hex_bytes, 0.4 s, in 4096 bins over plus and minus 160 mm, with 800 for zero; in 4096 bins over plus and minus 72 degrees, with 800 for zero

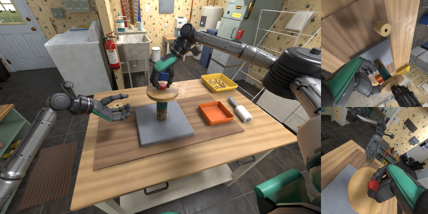R 14 299 479, 1 100 0, -96 1 -26, 31, tips 17 25 124, 22 70 126, 4 71 125, -12 65 122, -28 67 110. L -140 331 400, 86 -3 50, 4 -99 -11, 42, tips 15 -18 124, 21 -75 125, 4 -76 126, -12 -76 122, -27 -78 109. Base. Head -19 40. Camera 553, 1 67 74, 100 -1 0

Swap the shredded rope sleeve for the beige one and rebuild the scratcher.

8057FF7FC8088059D69FA80B79281380384D80780284C8038008278007FF839800800800800800800800908800800800800800800800800800800800800800800800800800800800800
